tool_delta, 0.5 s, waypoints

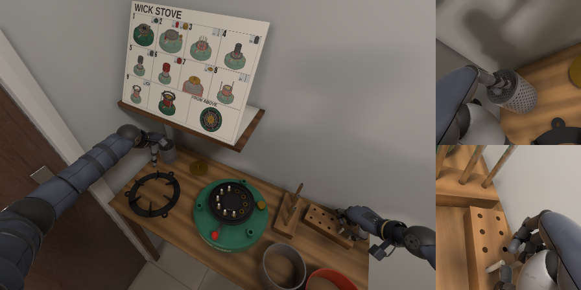R 421 693 283, -4 100 9, -35 -10 93, 8, tips 18 30 106, 18 63 108, 7 43 74, -9 40 66, -21 39 60. L -237 638 565, 0 100 0, -22 0 -98, 94, tips 15 8 124, 24 -102 126, 6 -102 126, -10 -40 66, -22 -39 60. Base. Camera 770, 0 72 69, 100 0 0

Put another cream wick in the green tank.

R500498519500500500499t500502499i500498501m500500500r499500500l500500499 L500500500500500500499t500500500i500500500m500499500r499500500l500500500 B500500500
